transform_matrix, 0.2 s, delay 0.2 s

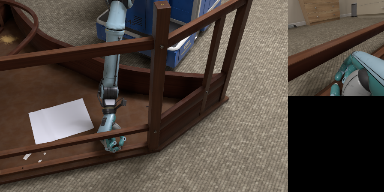R 975 317 50, 8 65 -76, 99 -12 0, 3, tips 20 41 128, 22 71 130, 8 52 88, -12 48 78, -25 46 70. Camera 1666 823 1287, -60 -34 -72, -51 86 2
matrix: 0.085 0.993 0.080 0.975 0.754 -0.116 0.647 0.317 0.652 0.005 -0.759 0.050; gripper: 0.003; thumb: 0.020 0.041 0.128; index: 0.022 0.071 0.130; middle: 0.008 0.052 0.088; ring: -0.012 0.048 0.078; little: -0.025 0.046 0.070

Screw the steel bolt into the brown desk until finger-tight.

matrix: 0.016 1.000 0.010 0.973 0.758 -0.018 0.652 0.315 0.652 -0.003 -0.758 0.049; thumb: 0.020 0.040 0.128; index: 0.021 0.071 0.130; middle: 0.007 0.052 0.087; little: -0.025 0.046 0.071
